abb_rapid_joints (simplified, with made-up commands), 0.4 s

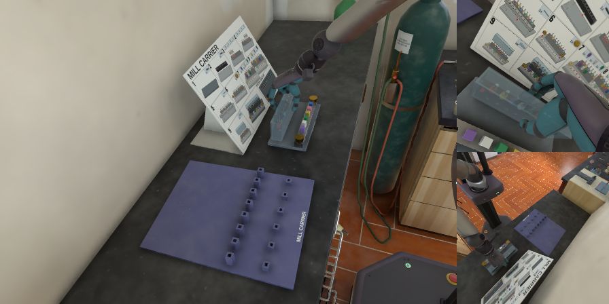R joints 51 51 30 94 -3 9 -36, 588 -215 72, -1 1 -100, 100 3 -1, 44, tips 16 17 125, 24 76 125, 6 76 125, -10 42 58, -22 40 53. Torso joints 749. Base. Camera 339 593 673, 38 -63 -68, -90 -41 -13
MoveAbsJ [51.1,51.1,30.1,93.9,-2.9,9.1,-36.1], v10, fine, tool0;
g_MoveTo 44.1;
Set_thumb [15.5,17.0,124.6];
Set_index [24.1,76.1,125.3];
Set_middle [6.3,76.2,125.4];
Set_ring [-10.2,41.7,58.0];
Set_little [-22.0,40.4,52.8];
Set_torso [749.0];
Set_base [0.0,0.0,0.0];

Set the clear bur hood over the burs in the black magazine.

MoveAbsJ [51.6,48.8,30.6,94.6,-2.5,10.6,-35.7], v30, fine, tool0;
g_MoveTo 46.6;
Set_thumb [15.6,15.9,124.6];
Set_index [24.0,78.0,125.2];
Set_middle [6.3,78.1,125.3];
Set_ring [-10.1,41.1,64.1];
Set_little [-21.0,39.2,57.5];
Set_base [-0.1,0.0,0.0];
